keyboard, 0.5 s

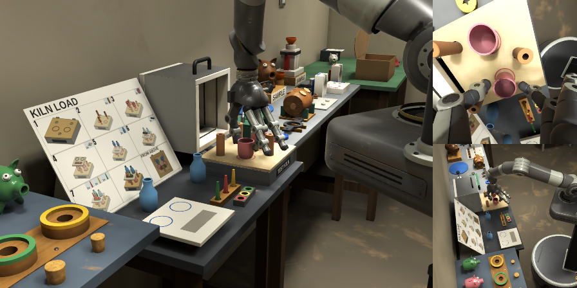R 84 433 1294, 1 100 0, 61 0 -79, 58, tips 0 -41 176, 30 119 162, 0 39 178, -30 118 163. Base. Camera 534, 0 32 95, 100 0 0

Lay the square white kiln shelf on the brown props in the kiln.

> a7 r30 s16 q1 z6 thumb 0 -4 0 index 0 4 -2 middle 0 4 0 ring 0 3 -3
